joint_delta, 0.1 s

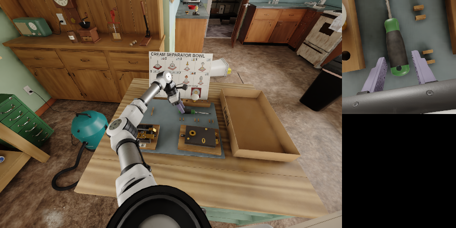R joints -23 73 74 68 81 92 60, 800 -207 45, -29 -43 -85, -94 28 18, 44. Torso joints 642. Base. Camera 248 -17 614, 67 -14 -73, -21 -98 0

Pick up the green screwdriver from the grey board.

R500493505496504494506496 B500500500
